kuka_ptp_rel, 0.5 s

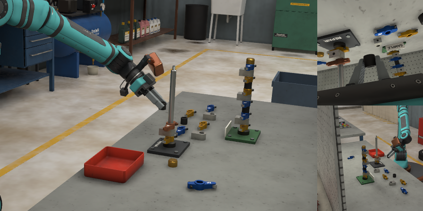R joints -82 2 115 -59 55 98, 308 623 121, 74 22 -64, -29 96 0, 26. Camera 1331 -882 615, -55 79 -26, 81 58 5

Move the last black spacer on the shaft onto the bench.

PTP_REL {A1 -1.87, A2 5.05, A3 3.65, A4 -5.44, A5 -2.68, A6 10.66}
GRIP(1.5)
